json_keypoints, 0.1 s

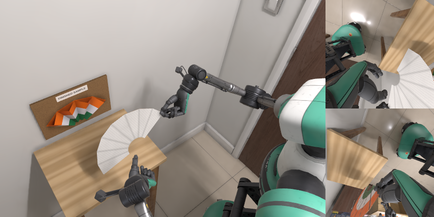R 560 -75 238, 50 84 -19, -30 -4 -95, 0, tips 16 52 120, 25 51 126, 5 39 118, -10 43 56, -22 42 51. L 527 168 226, 50 -84 -20, 30 -5 95, 42, tips 15 -19 124, 24 -75 125, 7 -75 125, -10 -40 66, -22 -39 59. Base. Camera 292 558 1002, 26 -63 -73, -90 -44 6
{"right": {"points": [499.3, -176.0, 260.4, 562.6, -74.4, 247.3, 556.7, -75.1, 228.2], "thumb": [16.5, 52.0, 119.7], "index": [24.8, 51.0, 125.9], "middle": [5.0, 38.8, 118.1], "ring": [-10.1, 43.3, 55.7], "little": [-21.6, 41.6, 50.7]}, "left": {"points": [466.7, 269.4, 250.3, 535.7, 166.7, 255.4, 517.5, 170.0, 196.7], "thumb": [15.1, -18.8, 124.4], "index": [23.9, -75.1, 125.4], "middle": [6.7, -75.4, 125.4], "ring": [-9.9, -40.2, 66.3], "little": [-21.7, -39.1, 59.3]}, "base": [0.0, 0.0, 0.000]}

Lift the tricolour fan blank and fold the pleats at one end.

{"right": {"points": [502.7, -177.6, 258.3, 564.1, -74.7, 246.2, 559.4, -76.1, 226.8], "thumb": [19.2, 73.2, 106.7], "index": [17.9, 30.7, 115.7], "middle": [4.6, 34.8, 115.1], "ring": [-10.2, 43.6, 55.5], "little": [-21.1, 41.6, 50.7]}, "left": {"points": [466.9, 269.8, 250.6, 535.9, 167.1, 255.6, 517.8, 170.3, 197.2], "thumb": [15.2, -18.7, 124.4], "index": [23.8, -74.7, 125.4], "ring": [-9.9, -40.5, 66.4], "little": [-21.5, -39.1, 59.2]}, "base": [0.0, -0.1, 0.000]}
